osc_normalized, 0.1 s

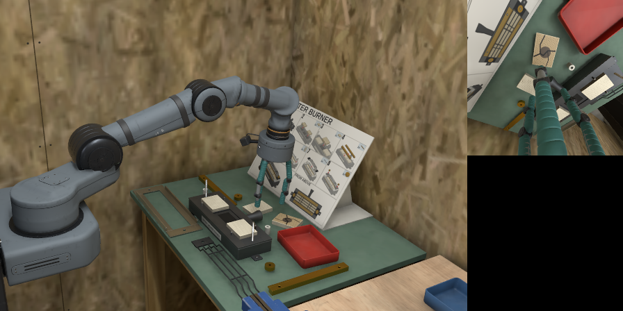R 687 89 74, -6 8 -99, -11 -99 -7, 75. Base. Camera -110 -1090 826, 46 79 -40, 87 -49 3

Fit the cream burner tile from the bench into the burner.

[0.011, 0.048, -0.011, 0.023, -0.029, -0.311, -0.18, 0.000, 0.000, 0.000]
